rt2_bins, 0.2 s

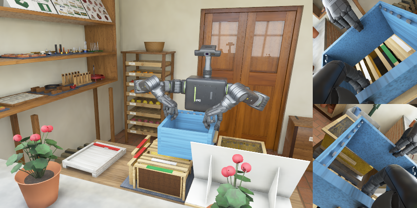R 511 -121 362, 0 0 -100, 1 100 0, 12, tips 13 32 124, 20 58 125, 9 59 125, -10 43 56, -22 42 51. L 574 121 363, -1 0 -100, 1 100 0, 12, tips 16 -33 124, 25 -60 126, 7 -60 125, -10 -42 56, -22 -42 51. Base. Camera 1665 216 785, -90 -33 -27, -35 94 1

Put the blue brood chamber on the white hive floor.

0 128 127 128 128 128 128 254 128 128 128 128 128 128 128 128 128 128 128 128 128 128 128 128 127 128 128 128 128 255 128 128 128 128 128 128 128 128 128 128 128 128 128 128 128 131 83 127
